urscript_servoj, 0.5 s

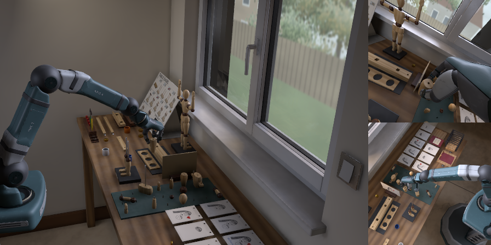R joints -25 20 103 17 25, 595 276 214, -1 27 -96, 100 9 2, 15, tips 15 27 124, 15 68 125, 6 45 63. Torso joints 560. Base. Camera 342 -1376 1004, 21 90 -39, 98 -21 4
servoj([-0.4304, 0.3468, 1.7980, 0.2884, 0.4309])
rq_move(215)
set_thumb([0.015, 0.027, 0.124])
set_index([0.015, 0.068, 0.125])
set_middle([0.006, 0.045, 0.063])
set_torso([0.560])
set_base([0.000, 0.000, 0.0000])

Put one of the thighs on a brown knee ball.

servoj([-0.6186, 0.2043, 1.8522, 0.3803, 0.4384])
rq_move(255)
set_thumb([0.016, 0.038, 0.121])
set_index([0.017, 0.056, 0.122])
set_middle([0.006, 0.046, 0.063])
